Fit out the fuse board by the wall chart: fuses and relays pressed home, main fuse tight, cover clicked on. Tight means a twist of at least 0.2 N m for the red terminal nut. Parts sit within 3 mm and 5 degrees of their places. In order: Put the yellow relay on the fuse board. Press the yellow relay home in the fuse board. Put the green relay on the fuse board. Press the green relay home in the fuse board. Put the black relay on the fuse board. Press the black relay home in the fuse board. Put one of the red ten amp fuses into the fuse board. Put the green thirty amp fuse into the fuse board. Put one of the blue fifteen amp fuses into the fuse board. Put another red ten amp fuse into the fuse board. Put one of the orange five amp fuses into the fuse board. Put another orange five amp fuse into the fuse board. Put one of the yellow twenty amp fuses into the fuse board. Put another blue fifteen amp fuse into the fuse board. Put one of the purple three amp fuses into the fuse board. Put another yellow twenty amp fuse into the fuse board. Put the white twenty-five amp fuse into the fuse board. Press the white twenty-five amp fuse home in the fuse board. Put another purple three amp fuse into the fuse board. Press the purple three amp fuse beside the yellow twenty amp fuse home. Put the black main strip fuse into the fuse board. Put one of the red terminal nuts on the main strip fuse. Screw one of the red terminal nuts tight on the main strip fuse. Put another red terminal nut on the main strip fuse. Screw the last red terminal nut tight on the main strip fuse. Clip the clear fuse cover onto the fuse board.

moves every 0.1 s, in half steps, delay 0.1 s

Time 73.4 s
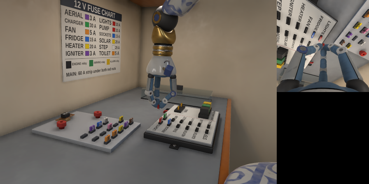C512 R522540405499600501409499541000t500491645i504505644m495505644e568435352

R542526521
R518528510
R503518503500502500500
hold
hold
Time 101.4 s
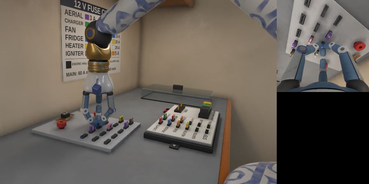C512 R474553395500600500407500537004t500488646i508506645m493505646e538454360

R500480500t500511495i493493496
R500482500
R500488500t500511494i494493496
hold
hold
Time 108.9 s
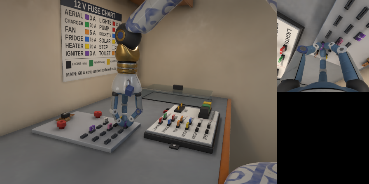C512 R494553397500600500407500537008t500488647i509506647m489507647e551445360

Rt500507495i492494494m507495495
R502498500t500512494i487491492m510493493
R502492500i489492492
R500484500i491492494
R500480500m506494496
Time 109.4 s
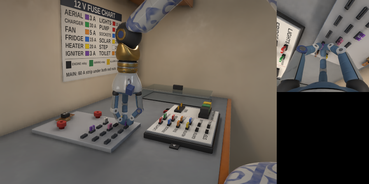C512 R494552397500600500407500537002t500489646i505505645m493505644e551445359

R500482500i493492495m508494495
R500488500
hold
Ri494491495
hold
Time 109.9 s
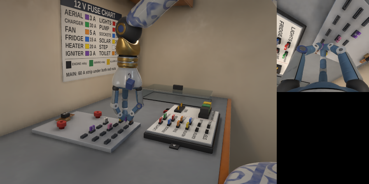C512 R494549397500600500407500537002t500489646i506505645m493505644e552444358

hold
hold
hold
R500502500
hold
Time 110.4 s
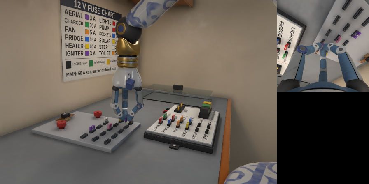C512 R494549397500600500407500537002t500488646i506504645m494505644e552444358

hold
Rt500512494i495491495
hold
R507494497t500520488i485485487m517488486
R519484496t500530479i472479473m528481472
R544470493500502500500t499533474i468477466m532479466
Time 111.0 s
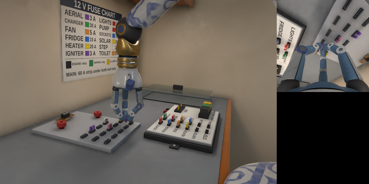C512 R494549397500600500407500537002t500489646i506504645m494505644e552444358

R573456491i465479462
R599458488500504500500m531480467
R617472486
R626486486498502498500t499532476
R628496484498504498500
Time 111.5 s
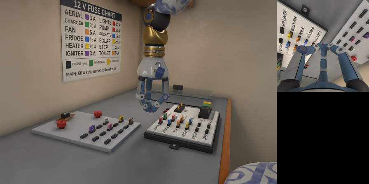C512 R515541394499600501408499539000t500490645i505504645m496506643e567434348

R620504485
R605512488
R575522492498502498500
R542530497
R516526499
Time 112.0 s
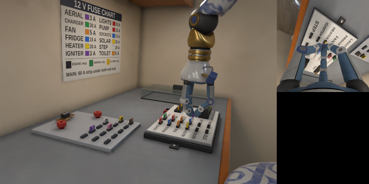C512 R544543391499600500409499541000t500490645i505505645m496506643e579429338

hold
hold
R500500500
hold
R500504500
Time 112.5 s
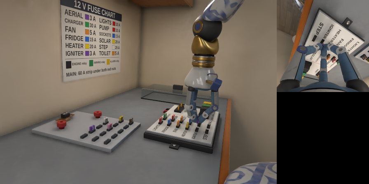C512 R546546391500600500409500541000t500490645i505505645m496506643e578429340

R500512500
R500518500
R500518500
R500516500
R500514500
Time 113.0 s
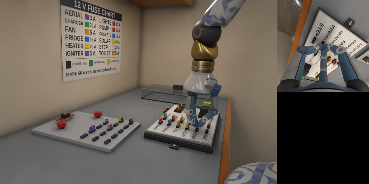C512 R546549391500600500409500541000t500490645i505504645m496506643e577430342

R500518500
R500522500
R500522500t500531477
hold
R500514500
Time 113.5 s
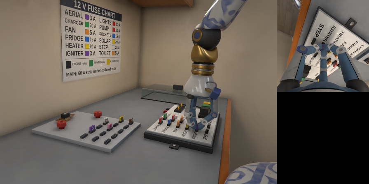C512 R546551391500600500409500541000t500491645i505505644m496505643e577430343

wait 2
R498506500t500517490i480487484m518488486
R498500500t500499500i499500500m501500500
R498500500i501500500m500501500
Rt500499500i501501500m499501500
Rt500499499i501501499m499500499
Rt500498499i501501499m499500499
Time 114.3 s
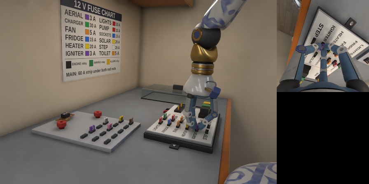C512 R546551391500600500409500541005t500488645i507506645m494507644e577430343

hold
R500496500
R500484500
R498470502t500499501i504501501m497501502
R491458504t500498502i505502502m495501503
R478454508t500498502i505501502m494501503
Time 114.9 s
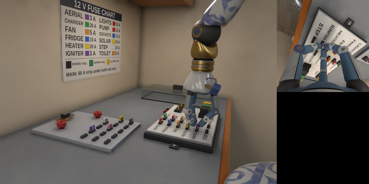C512 R546548391500600500409500541008t500486645i509507645m492507643e578429341

R452470516t500498501i504501501m495501502
R425486525500498500500
R403498533
R392500534m498500500
R388500535502498502500
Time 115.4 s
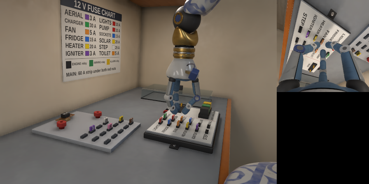C512 R530541396500600500409501540017t500483646i515509646m486509646e573431345

R386500537502496502500
R386500537
R390504536
R404510531502498502500
R423520525502496502500
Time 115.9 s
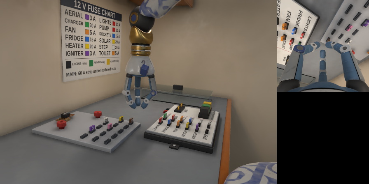C512 R500541405501600500408501539018t500483646i515509646m485508646e556442359

R454528515
R480528506
R495518503
hold
R500500500500500500500
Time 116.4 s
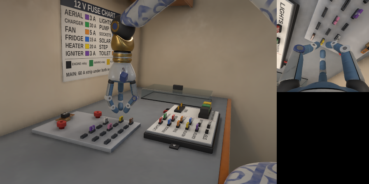C512 R489547409500600500407500537019t500483646i515509646m485508646e548450364

hold
hold
R500506500
R500514500
R500522500
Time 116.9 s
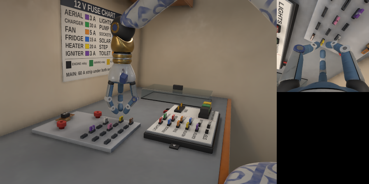C512 R489548409500600500407500537019t500483646i515509646m485508646e548450364

R500524500t500503500i498499500m502499500
R500522500t500505500i496498500m504498500
R500516500
R500508500t500505500i496498500m504498500
Rt500505500i496497500m504498500
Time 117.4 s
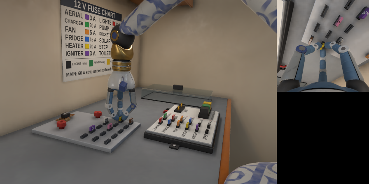C512 R489553409500600500407500537011t500487647i512507646m488507646e546452366

Rt500501500i500499500m501500500
Rt500504498i495496497m505497497
Rt500508495i490494493m510493493
Rt500511494i487492492m512492492
R500492500i490493493m509493494
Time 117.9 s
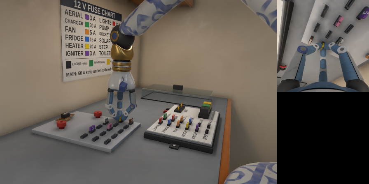C512 R489553409500600500407500537004t500489647i507506645m493506644e546452366

R500484500t500512494i492493495m507493495
R500480500t500511494i491493494m509493494
R500482500
R500490500
hold
